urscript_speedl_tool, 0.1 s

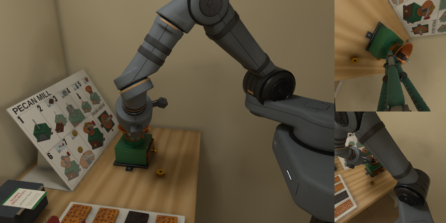R -109 425 722, -11 81 58, -92 -30 24, 7. Camera 544, 0 42 91, 100 0 0

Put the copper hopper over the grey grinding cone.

speedl(in_tool([0.004, -0.001, 0.006, -0.02, -0.02, -0.01]), a=5)
rq_move(204)
